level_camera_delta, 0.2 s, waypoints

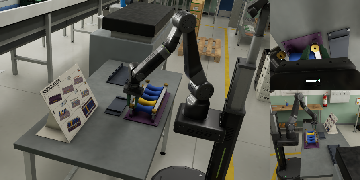R 60 825 1471, 0 100 0, -90 0 43, 36. Base. Camera 916, 4 44 90, 100 -9 0

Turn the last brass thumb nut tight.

R500500500500400500500 B500500500
